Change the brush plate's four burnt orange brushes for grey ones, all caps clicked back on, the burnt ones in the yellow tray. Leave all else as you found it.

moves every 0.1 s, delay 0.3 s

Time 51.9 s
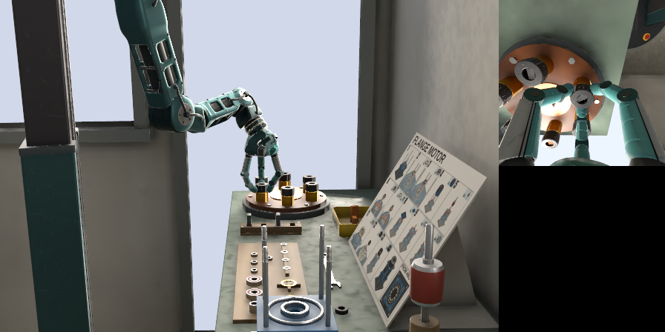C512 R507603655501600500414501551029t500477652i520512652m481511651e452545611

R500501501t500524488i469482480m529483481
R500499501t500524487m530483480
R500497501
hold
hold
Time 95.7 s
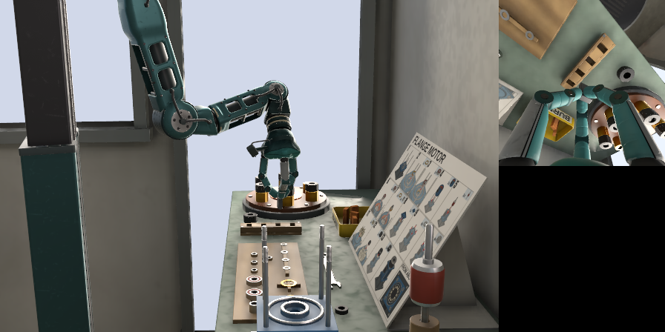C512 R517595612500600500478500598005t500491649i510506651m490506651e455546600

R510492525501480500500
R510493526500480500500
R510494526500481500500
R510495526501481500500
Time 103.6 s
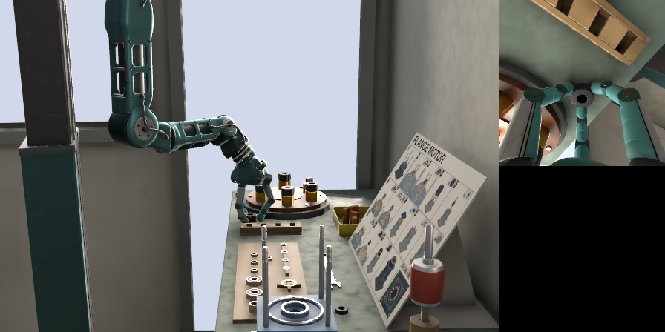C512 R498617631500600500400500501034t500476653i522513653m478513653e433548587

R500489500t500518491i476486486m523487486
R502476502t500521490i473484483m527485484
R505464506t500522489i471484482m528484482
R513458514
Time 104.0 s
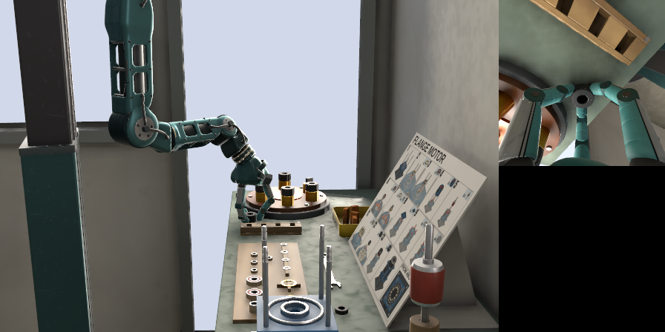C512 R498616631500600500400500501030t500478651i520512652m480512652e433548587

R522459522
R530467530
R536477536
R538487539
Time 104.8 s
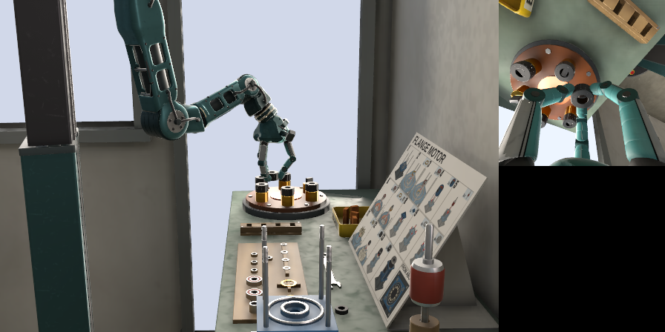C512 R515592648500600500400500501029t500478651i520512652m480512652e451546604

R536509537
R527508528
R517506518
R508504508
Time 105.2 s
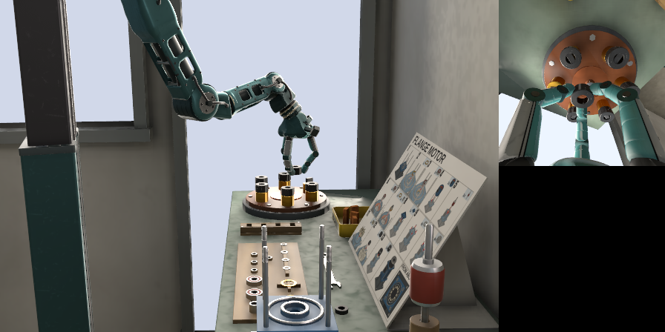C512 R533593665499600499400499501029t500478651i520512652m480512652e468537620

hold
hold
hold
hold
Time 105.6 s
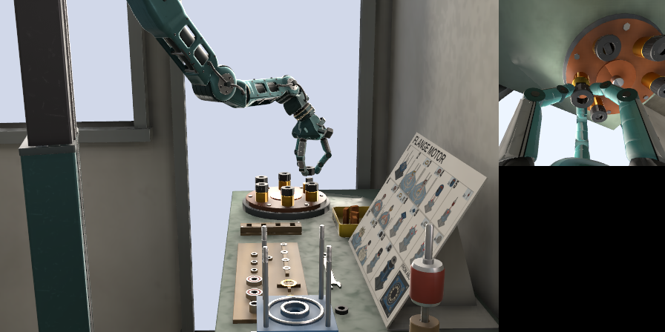C512 R541596674500600499400500501029t500478651i520512652m480512652e477528629

hold
R500501500
hold
hold
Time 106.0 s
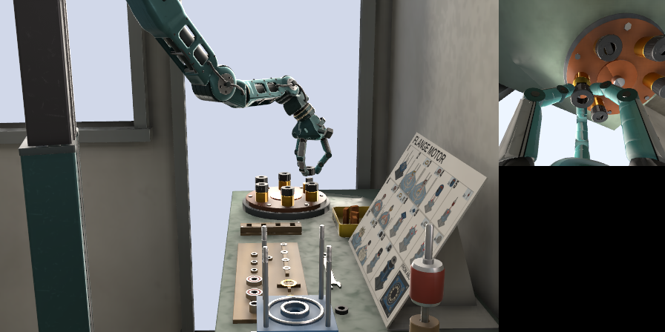C512 R541596674500600500400500501029t500478651i520512652m480512652e477529629

hold
R501506501
R501512501
R501513500
R501512500
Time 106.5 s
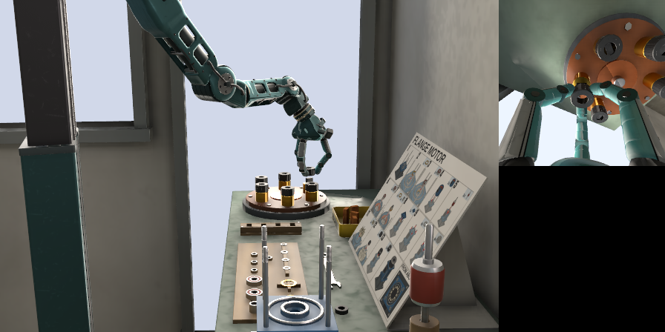C512 R541596674500600500400500501029t500478651i520512652m480512652e477529629

R500511500
R499509500
R499508500
R500509500
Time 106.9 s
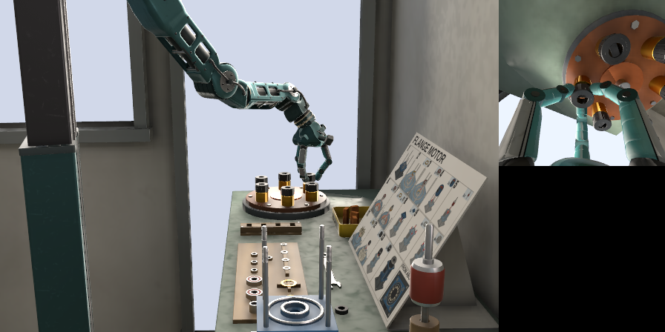C512 R542602674500600500400500501029t500478651i520512652m480512652e478527630

R500509500i471483481m528485482
Rm529484482
R500504501t500522489i470483480m529484481
R500500500t500523488i469482479m530484480
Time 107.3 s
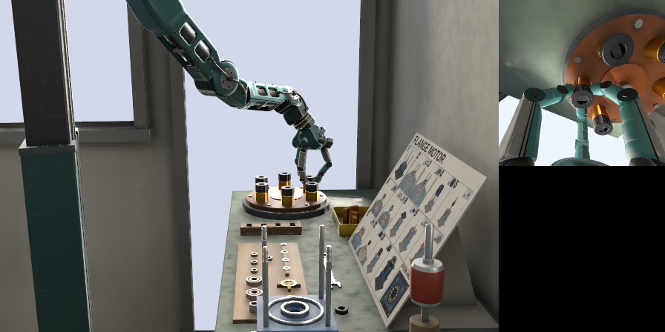C512 R542603674501600500400501501029t500478651i520512652m480511651e479526631

R500498501m530484480
R500497501m530484480
hold
R500497501
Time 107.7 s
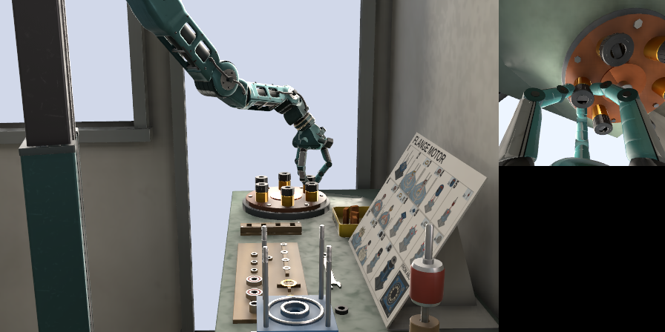C512 R542603674500600500400500501029t500478651i520512651m480511651e479526631

hold
Rm530484480
Rt500518492i475486486m524487487
R500498501t500506497i491495496m509495496
R500499501t500499500i501500500m499500500
R500500501t500499500
Rt500499500i501500500m499501500
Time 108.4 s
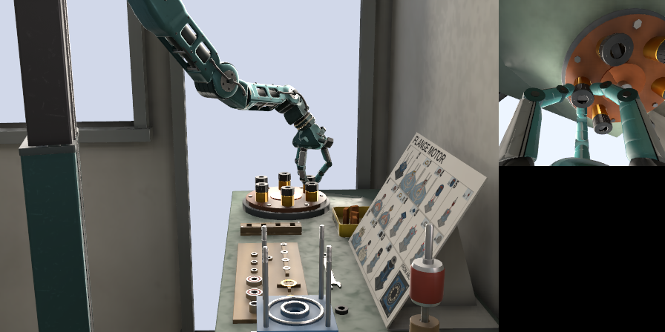C512 R542603674500600500400500501030t500478652i520512652m480512652e478527630

R500496500t500498500i501500500m498501500
R500490500t500495500i503502500m496502500
R499485499t500494500i503502499m496503500
R498482498t500497500i502501499m498501500
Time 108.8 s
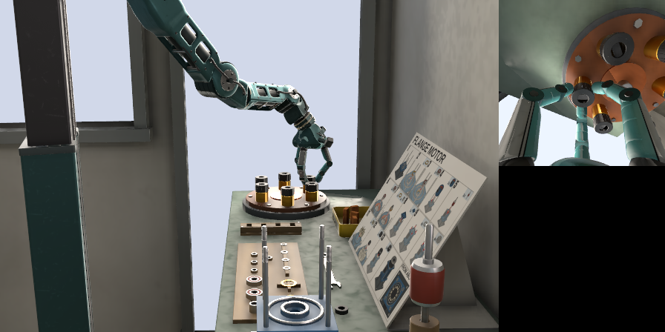C512 R542602674500600500400500501035t500476652i523514653m478513652e478527631

R492481493t500494500i505503500m494503500
R483480486t500489500i509505500m490506500
R473480478t500485501i513507501m486508501
R468481473
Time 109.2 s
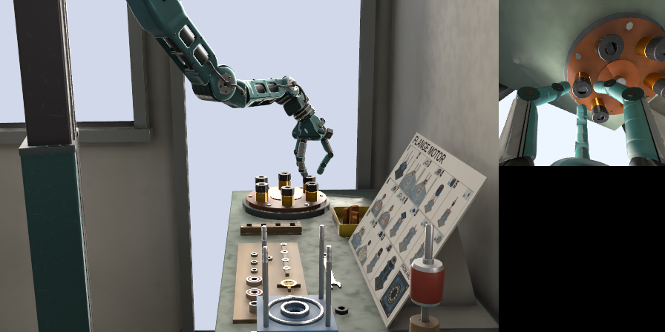C512 R541595674500600500400500501043t500470652i526515652m475515652e477529629

R466484471
R468487473m498501500
R476491480
R485495488
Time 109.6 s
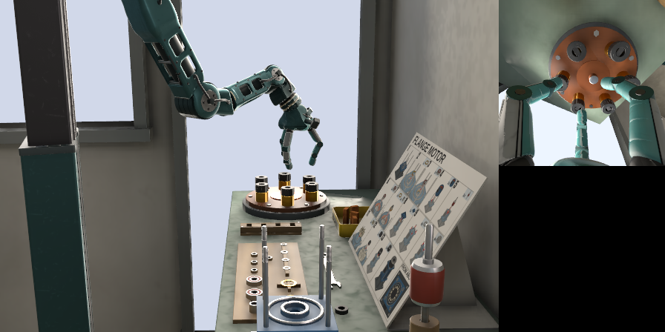C512 R530587665501600501400501501072t500456653i538522653m462522653e467538620

R493499494
hold
hold
hold
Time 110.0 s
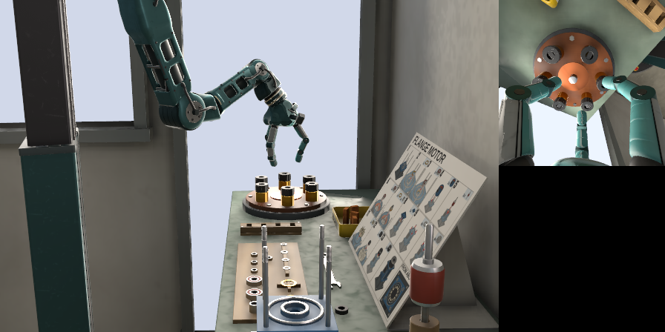C512 R520583657501600500400501501074t500455653i539523653m461523653e458543612

hold
hold
hold
hold
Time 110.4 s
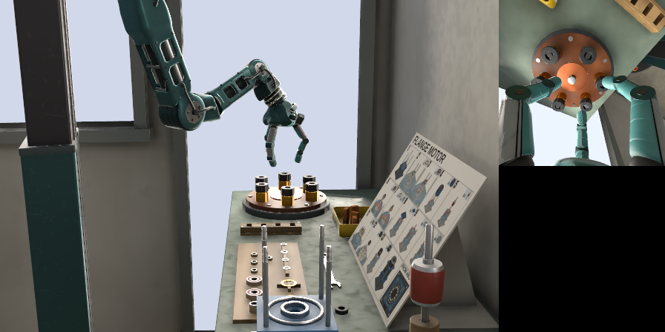C512 R520583657500600500400500501074t500455653i539523653m461523653e458543612

hold
hold
hold
hold
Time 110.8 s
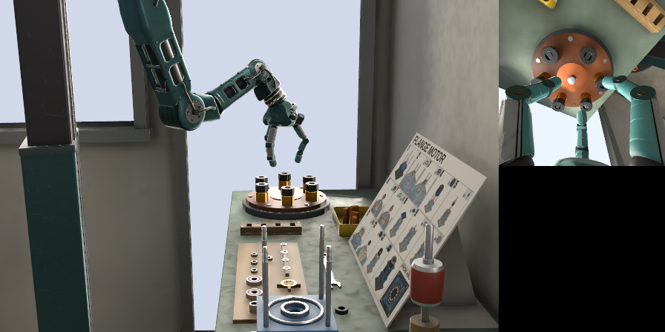C512 R520583657500600500400500501074t500455653i539523653m461523653e458543612

hold
hold
hold
hold
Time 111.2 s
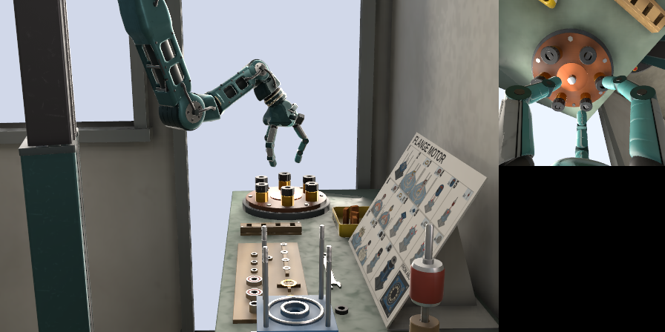C512 R520583657500600500400500501074t500455653i539523653m461523653e458543612

done
